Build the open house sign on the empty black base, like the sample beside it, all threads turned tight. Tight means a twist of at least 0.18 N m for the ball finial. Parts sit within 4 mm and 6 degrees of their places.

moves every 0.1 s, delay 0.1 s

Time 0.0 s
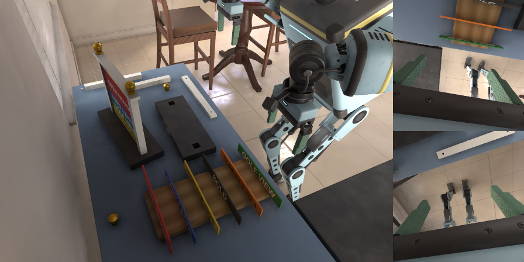C544 R530614489500600499467501594110e526573565 L558629375500600500466500594110e633569363

hold
R500496500e495508498 L500496500e501494502
R501488500500500501500e490516493 L500487500500500501500e502482505
R501480500e490514490 L500478500e503470508
R501475500e494508489 L501474501e502466509
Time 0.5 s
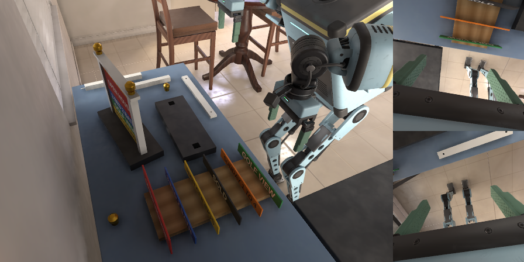C544 R530610489499600499466500594110e524576564 L558624375499600500466500594110e634565364

R501475500500500500500e497504490 L501476500499500500500e501469508
R500480500e500502491 L500480500e499473507
R499489500e501503493 L499489500500500499500e497477505
R499500499501500499500e500508494 L499500500e495488502
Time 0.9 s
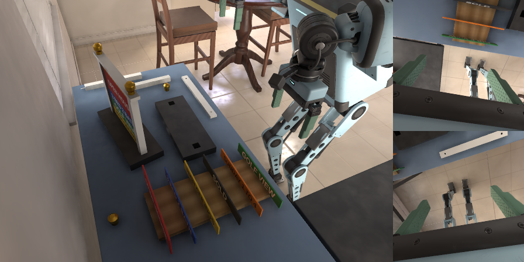C544 R530600489499600499467501594110e522578559 L558614375499600499466500594110e634551367

Re499508497 L499504499501500499500e497497500
hold
R500498500
hold
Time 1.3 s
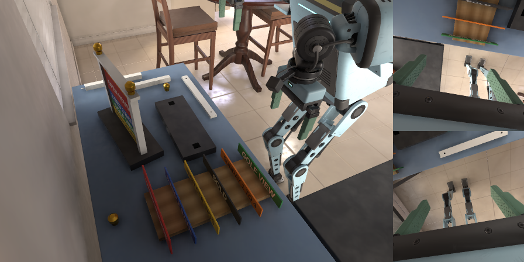C544 R530601489500600500467500594110e522581558 L558615374501600501466500594110e633548368

R500501501500500500460
R498509503500500500460e500500509
R497520507500500500460e501498518
R495532513499500500460e502500528
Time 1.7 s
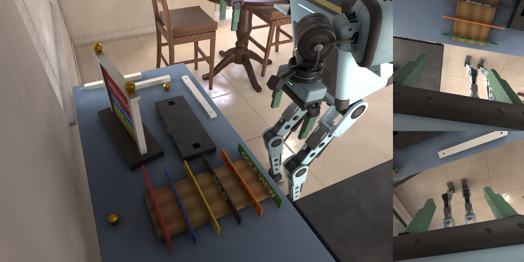C544 R529604490500600500467500594080e522581559 L558615374501600501466500594110e633548368

R494541518499500500463e504500533
R493543522500501499500e504508533
R492538525500502497500
R491531533500503493500
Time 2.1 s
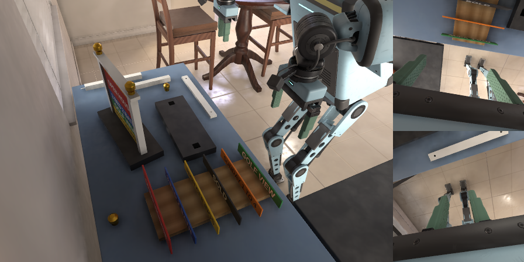C544 R527621498501600499468501595036e524582572 L558615375501600501466500594110e633548368

R490523541500505491500
R491516545501506489500
R491514546501506488500
R490514547501507488500
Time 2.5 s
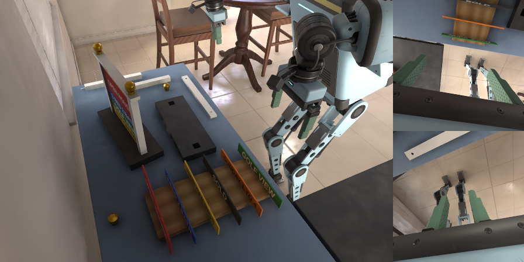C544 R523631516516599499475505597036e528591589 L558615375501600500466500594110e633548368

R490514547501507488500e519506534
R490513546501507488500
R490512545501507489500
R492510536501505491500
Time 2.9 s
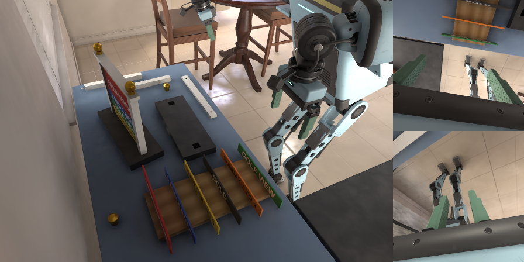C544 R518637537533594497487508599036e537594604 L558615375501600501466500594110e633549368

R495507525501503493500
R497504513
hold
hold
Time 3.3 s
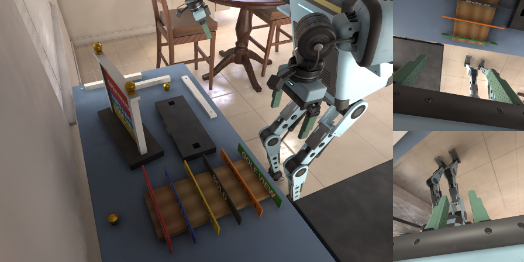C544 R516640547541591496492508599036e541596609 L558615375501600500466500594110e633548368

hold
hold
B500500501
B502497508
B505491521
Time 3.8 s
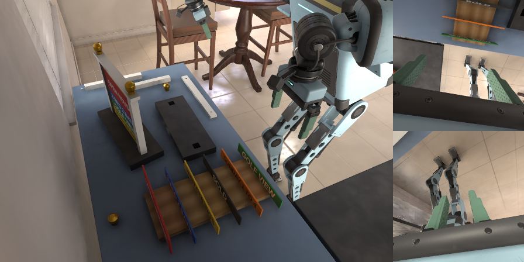C544 R516640546541591497492508599036e541596609 L558615374501600500466500594110e633548368

B508484536
B511478549
B514474559
B516471567
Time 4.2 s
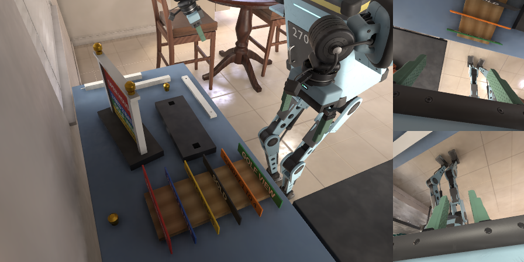C544 R507640539541591501482507598036e525596604 L566615372500600501457500590110e641548373

B517471569
B517471569
B516472566
B514475560
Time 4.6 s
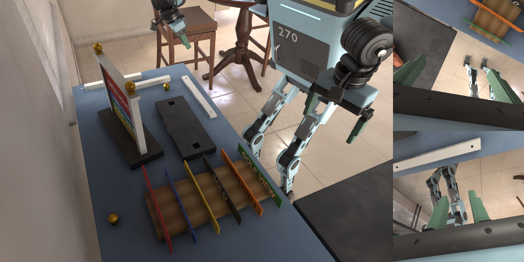C544 R490640520540591509461508592036e494596587 L583615369500600501439500579110e656548386

L500500500 B512479550
B509483538
B505489524
B502496510
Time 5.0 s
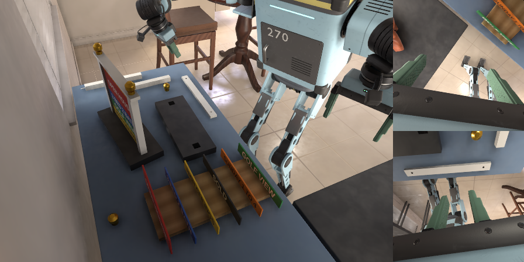C544 R480640503538591516447508585036e474596570 L595615369500600501427500568110e666548397

hold
hold
hold
hold
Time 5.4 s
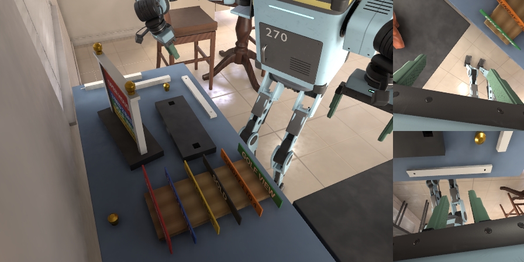C544 R480640501538591516446507584036e472596568 L597615369500600501426500567110e667548399

hold
hold
hold
R496506505501501499500
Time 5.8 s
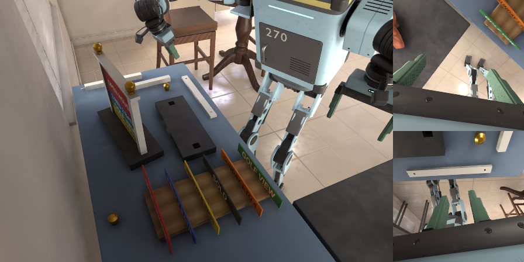C544 R479640501538591516446508584036e472596568 L597615369500600501426500567110e666548399

R490513511502502498500
R484522518504503496500
R479528523505503495500
R477531526505503494500
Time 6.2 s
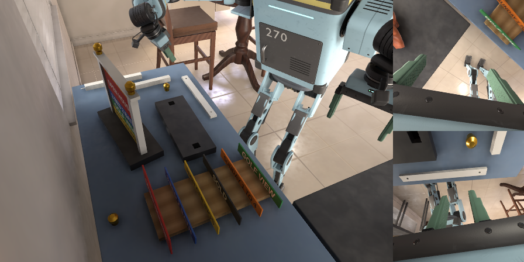C544 R474647507542589519449506586036e472598571 L597615369500600501426500567110e666548399

R477530525505504494500
R477531526506504495500
R477530526506504495500
R477530525505503495500
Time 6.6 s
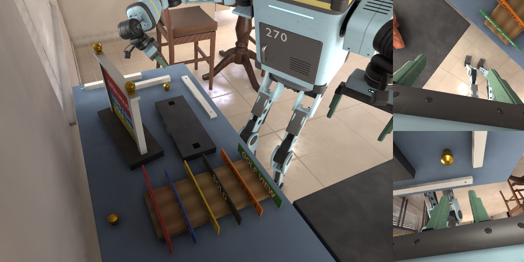C544 R464661519551583523455503589036e473602573 L597615369500600501426500567110e666548399

R478530524505503495500
R483529518504503496500
R489526511502502498500
R495516505
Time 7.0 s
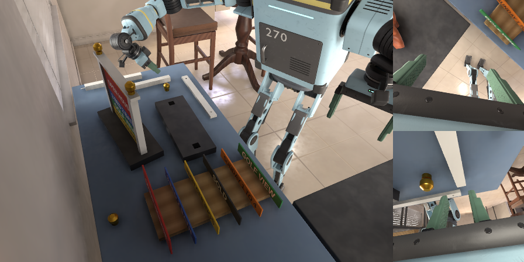C544 R455674528559577525459501591036e473608569 L597615370500600501426500567110e666548399

hold
R500500500
R500500500
R500501500
R500506500e499499497
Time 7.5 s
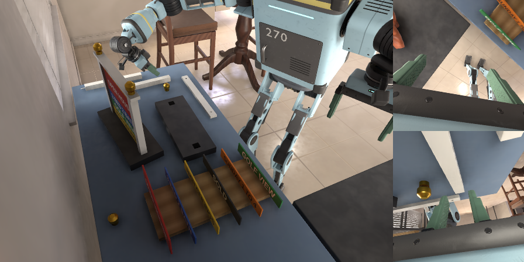C544 R455676529559577525459501591036e473610568 L597615369500600501426500567110e666548399

R500513500
R500520499
R501526499501500500500
R501522500
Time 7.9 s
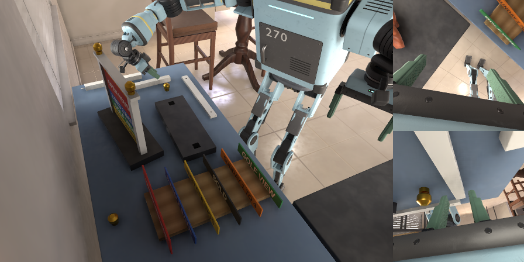C544 R455682529559577525460501591036e473611566 L597615369500600501426500567110e666548399

R500515500
R500508500
hold
hold
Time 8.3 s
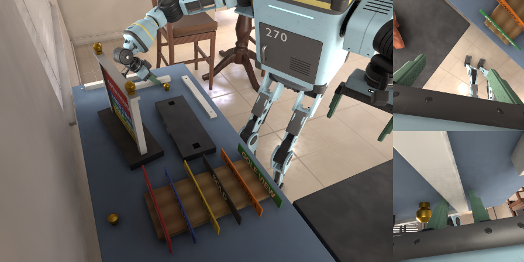C544 R455689528559576526460500591036e473615562 L597615369500600501426500567110e666548399

R500500500500499500464
hold
hold
hold
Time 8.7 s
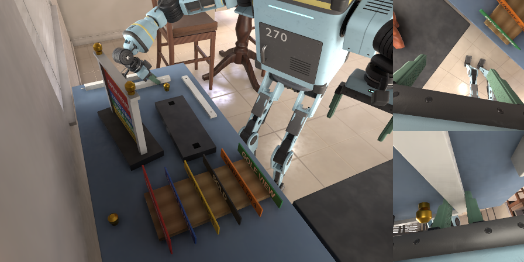C544 R455689529559577526459500591023e473615562 L597615369500600501426500567110e666548399

hold
hold
R500491499
R501481498499501500500
R503471493498501502500
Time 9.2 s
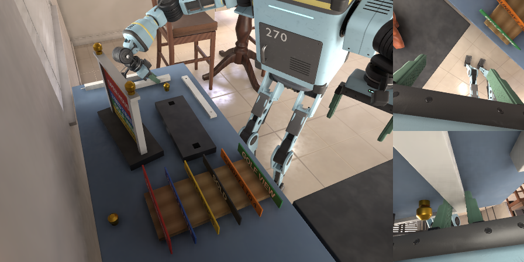C544 R455687528559577526459500591023e473614563 L597615369500600501426500567110e666548399

R508465487497500506500
R514464479495500510500
R518466472493500513500
R520467469493500515500
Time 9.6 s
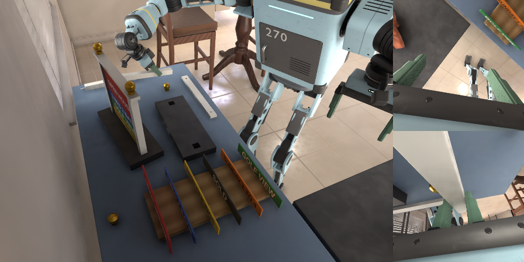C544 R459672521549584521459501591023e473607571 L597615370500600501426500567110e666548399

R520467468493501516500
R520467469493501515500
R520468469493500515500e498486498
R520476470494500514500
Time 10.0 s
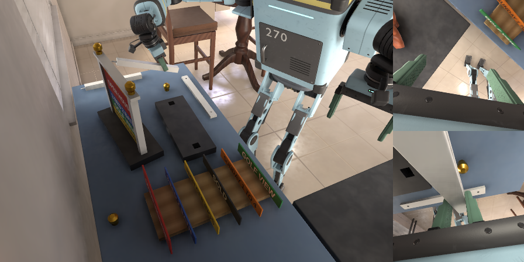C544 R468657507527596512460501591023e474601575 L597615369500600501426500567110e666548399

R521486469494500512500
R519497463494500513500
R516504455493500515500
R516507451493500516500
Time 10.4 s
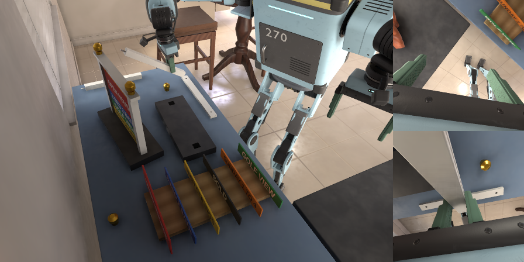C544 R477652492506600503460500592023e472598569 L597615370500600501426500567110e666549399

R516506450492500516500
R515506450492500517500
R515506452492500517500e502503452
R516505452493500516500
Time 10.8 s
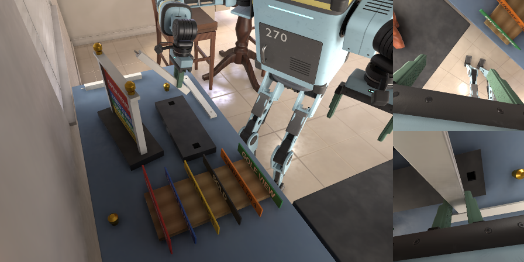C544 R483656470481598492460500592023e470601550 L597615369500600501426500567110e666549399

R516504452493500516500
R516505451492500516500
R515504452492500516500
R516504452492501517500
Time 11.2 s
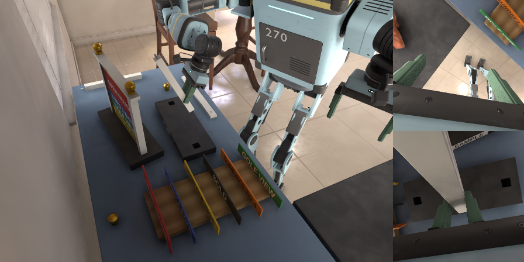C544 R490658448458589481460501592023e474603528 L597615369500600501426500567110e666548399

R516504452493501517500
R516504452493500516500
R516504454493500516500
R513508463494500513500e529498463
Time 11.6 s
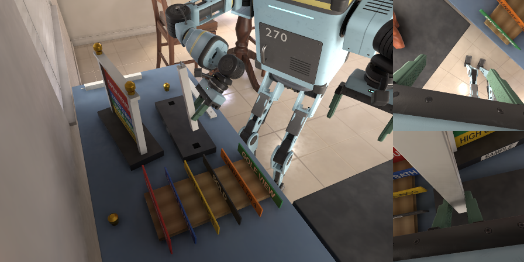C544 R497659426438574473461501592023e485606505 L597615369500600501426500567110e666548399

R508513474496499509500e523497474
R503514487498500505500e514503487
R501514497499500501500
R499509501
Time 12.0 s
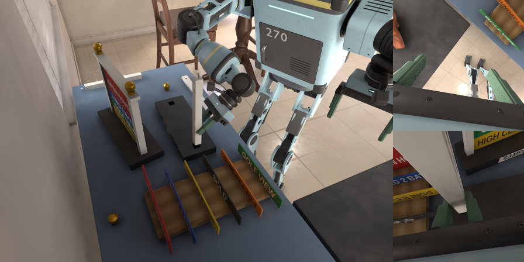C544 R501665417430564470461501592023e495607493 L597615369500600501426500567110e666548399

hold
hold
hold
R500500500
R499501500501500500500
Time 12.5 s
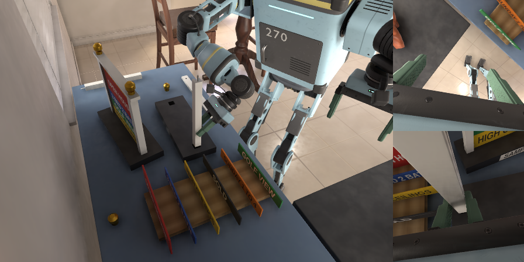C544 R501666417430564469461501592023e495608493 L597615369500600501426500567110e666548399

hold
R499502501501500500500
R500505501
R500507500
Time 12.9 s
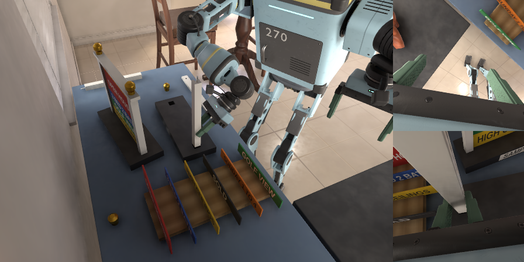C544 R500667417430565470461500592023e495608493 L597615369500600501426500567110e666548399

R500506500
R500505500
hold
hold
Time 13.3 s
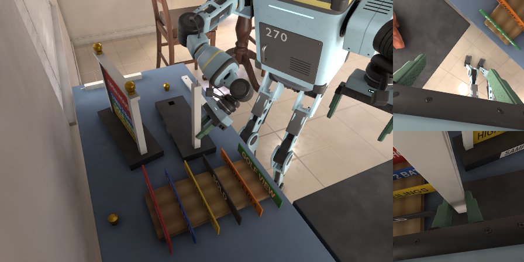C544 R500670417430565470461500592023e496610493 L597615369500600501426500567110e666548399

hold
R500502500
R500505500
R500508501
R500510501
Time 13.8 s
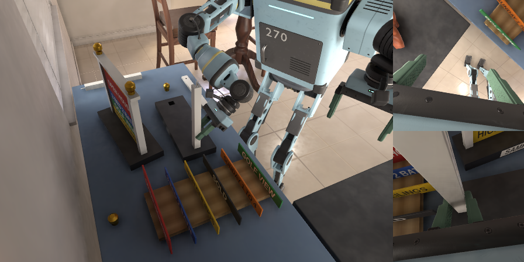C544 R500671417430565470461500592023e496610493 L597615369500600501426500567110e666548399

R500510500
R500507500
R500503500
hold
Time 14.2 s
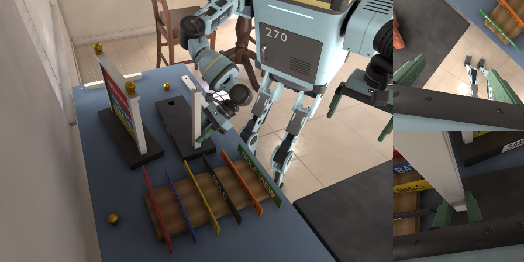C544 R500675417430565470461500592023e497612493 L597615369500600501426500567110e666548399

hold
R500502500501500500520
hold
hold
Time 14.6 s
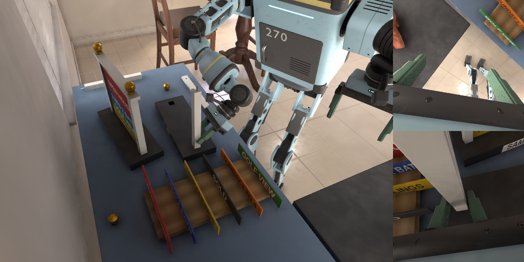C544 R500675417430565471461500592039e497613492 L597615369500600501426500567110e666548399

hold
hold
hold
R504495502
R509490504
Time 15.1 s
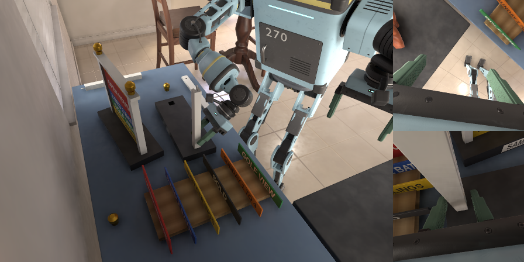C544 R500675417430565471461499592043e497613492 L597615369500600501426500567110e666548399

R514485508500501499500e499484496
R516483513500501498492e497480497
R509488521501499497500
R500497529503498495500
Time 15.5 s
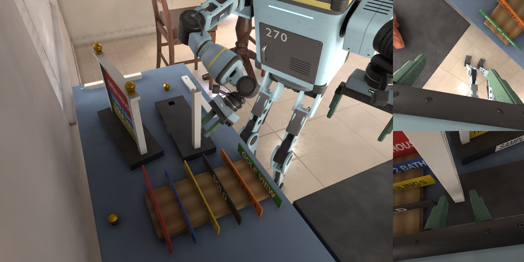C544 R507668422431566470461500592035e496607491 L597615369500600501426500567110e666548399

R495502527503498495500
R495503518502499497500
R497502509
R499501503501500499500
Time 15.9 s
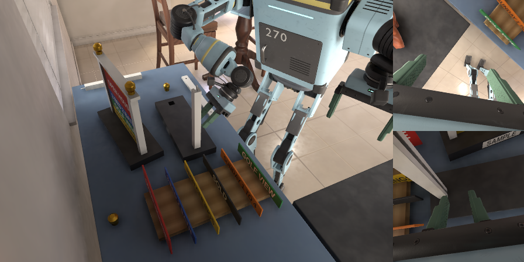C544 R505669432436571471459500591035e489605499 L597615370500600501426500567110e666548399

hold
R500500500
hold
B501497498
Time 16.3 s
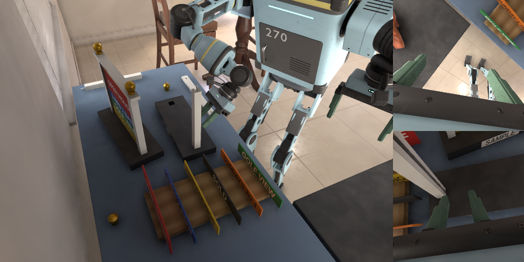C544 R505669432436572472459499591035e488605500 L597615370500600501426500567110e666548399

B502492495
B503487491
B504481487
B505476484
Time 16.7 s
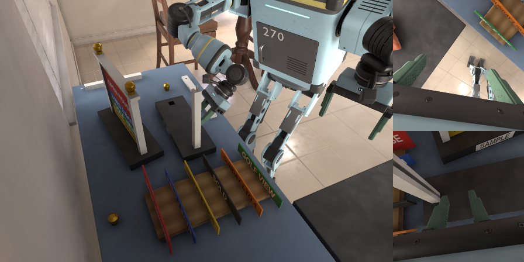C544 R500669436436572473461499592035e486605503 L591615372500600501427500569110e662548399

B506472482
B506470480
B507467478
B507465477
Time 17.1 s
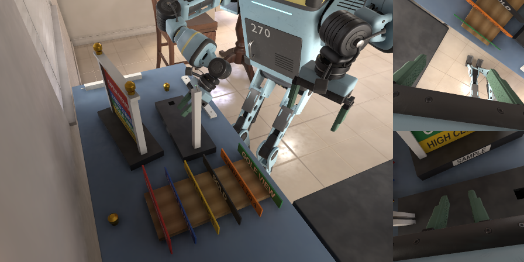C544 R484669449434572477466499594035e474605516 L571615380500600501431500573110e645548403

B507465477
B507465477
B507466478
B507468479
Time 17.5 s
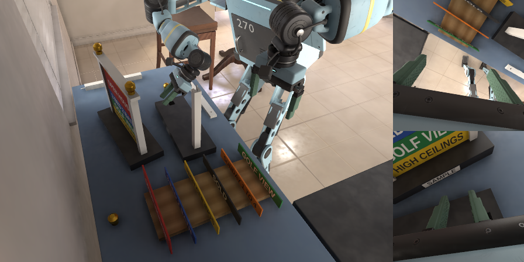C544 R465669467433572482473499596035e461605534 L547615391500600501437500578110e623548409

B506471480
B506475483
B505479486
B504483489
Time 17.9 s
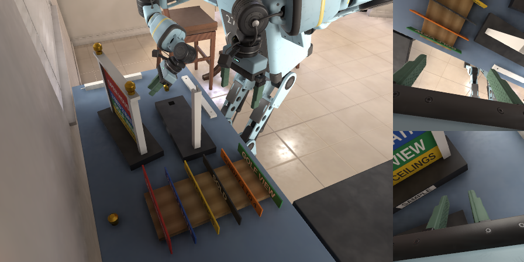C544 R452669482432572485478499598035e451605550 L529615402501600500441500581110e605548415

B502488492
B501494496
hold
hold
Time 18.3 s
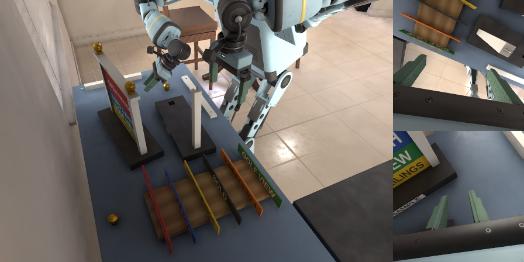C544 R447669488432572487480499598035e447605557 L523615406501600500443500582110e597548418

hold
hold
hold
R491498503501499498500
